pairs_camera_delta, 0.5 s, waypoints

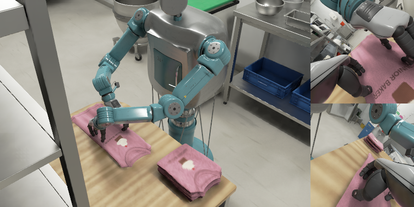R -165 100 1531, 0 79 62, 67 46 -59, 44, tips 15 17 124, 21 76 125, 4 76 125. L -259 151 1466, -1 78 62, 67 46 -58, 44, tips 15 -18 124, 21 -77 125, 4 -76 125. Base. Camera 1848, 0 -78 -62

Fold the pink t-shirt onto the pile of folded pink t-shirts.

R: position x=-1 y=+3 z=+3 rotation rx=+0.2 ry=+0.1 rz=-0.1 grip=-38 thumb thumb_x=+2 thumb_y=+23 thumb_z=-3 index index_x=+0 index_y=-16 index_z=-2 middle middle_x=+0 middle_y=-11 middle_z=-2 | L: position x=+1 y=+4 z=+2 rotation rx=+0.0 ry=+0.2 rz=-0.2 grip=-34 thumb thumb_x=+2 thumb_y=-21 thumb_z=-4 index index_x=+0 index_y=+15 index_z=-3 middle middle_x=+0 middle_y=+9 middle_z=-1
